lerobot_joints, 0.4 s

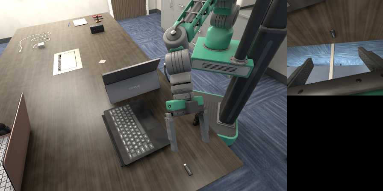R joints -74 41 14 67 -33 22 -41, 89 719 114, -36 59 -73, -71 -67 -19, 110. Torso joints 433. Camera 108 988 570, 32 -64 -70, -92 -38 -7
{"j1.pos": -73.6, "j2.pos": 41.0, "j3.pos": 13.7, "j4.pos": 66.6, "j5.pos": -33.2, "j6.pos": 22.3, "j7.pos": -41.0, "grip.pos": 100, "t1.pos": 433.0}

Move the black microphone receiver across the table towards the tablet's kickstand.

{"j1.pos": -70.4, "j2.pos": 47.7, "j3.pos": 13.4, "j4.pos": 63.0, "j5.pos": -39.0, "j6.pos": 21.3, "j7.pos": -30.7, "grip.pos": 100, "t1.pos": 433.0}
